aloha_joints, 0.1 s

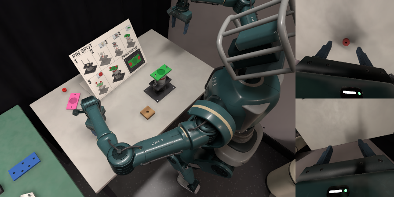R joints 115 47 -107 84 -73 94 -50, 513 -287 1027, 0 1 -100, 100 -9 0, 80. L joints 88 64 -99 85 -90 80 44, 484 415 851, 0 1 -100, 39 -92 -1, 77. Torso joints 344. Base. Camera 1 602 1767, 37 -43 -83, -76 -65 0
[1.543, 1.126, -1.722, 1.488, -1.573, 1.399, 0.769, 0.70, 2.009, 0.820, -1.863, 1.460, -1.276, 1.636, -0.871, 0.73, 0.344, 0.000, 0.000, 0.000]

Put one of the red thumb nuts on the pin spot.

[1.537, 1.120, -1.723, 1.479, -1.570, 1.396, 0.766, 0.70, 2.009, 0.820, -1.863, 1.460, -1.276, 1.636, -0.871, 0.73, 0.344, 0.000, 0.000, 0.000]
